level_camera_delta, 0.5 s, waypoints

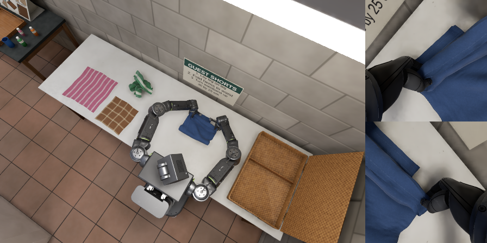R 306 1533 495, -26 86 -44, 45 52 73, 0, tips 16 39 101, 13 52 105, 3 48 105, -10 45 102, -24 46 92. L 121 1531 599, -26 86 -44, -44 -51 -74, 2, tips 15 -37 102, 19 -52 105, 3 -50 105, -10 -46 103, -23 -46 92. Base. Camera 1583, 3 94 34, 100 -3 0

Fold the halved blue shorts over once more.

R502511506497500502500t501522487i503480492m500493496r500501500l500501500 L503511506496500502498t502476486i498518493m500508496r500501500l500500500 B500500500
